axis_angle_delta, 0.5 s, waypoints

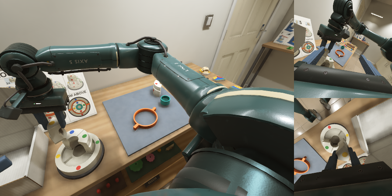R 481 -37 192, 5 9 -99, 51 85 11, 35. L 390 61 278, 18 -98 -7, -96 -19 18, 110. Base. Camera 90 -60 515, 55 -54 -63, -70 -71 0

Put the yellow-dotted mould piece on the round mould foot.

right position: -0.6 2.2 -0.4; rotation: 0.01 -0.04 1.00 6.6; gripper: 2.7
left position: 0.0 0.0 0.0
base: 0.0 0.0 0.0
